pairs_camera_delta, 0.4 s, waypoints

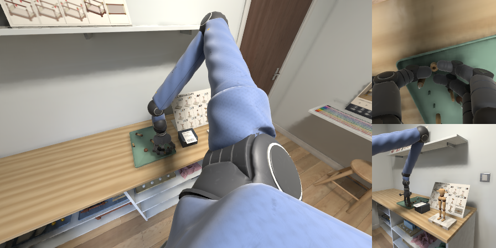R -148 194 866, 0 76 65, -99 8 -9, 5, tips 0 -16 158, 15 15 160, -15 9 159. Base. Head -56 40. Camera 725, 0 -76 -65

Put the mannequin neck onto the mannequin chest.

position x=+96 y=-120 z=-40 rotation rx=-0.1 ry=+0.0 rz=+0.0 grip=-4 thumb thumb_x=+0 thumb_y=+2 thumb_z=-1 index index_x=+0 index_y=-4 index_z=-2 middle middle_x=+0 middle_y=+0 middle_z=+0 | base forward=+0 left=+0 turn_left=+0.0 | head pan=+0.1 tilt=+0.0
